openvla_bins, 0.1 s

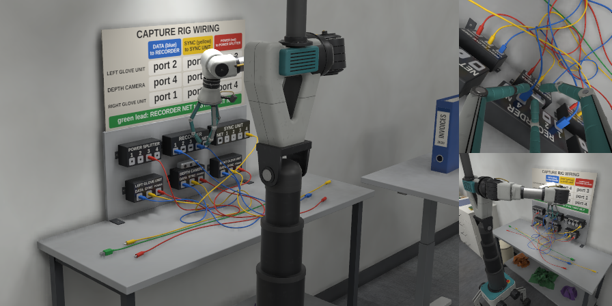R -85 -42 2503, -10 92 37, -57 25 -78, 22, tips 0 -18 199, 13 8 198, -18 9 199. Base. Camera 843, 1 -97 -26

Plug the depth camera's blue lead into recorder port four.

141 128 127 129 134 129 0 128 124 130 134 131 130 124 131 130 128 128 128
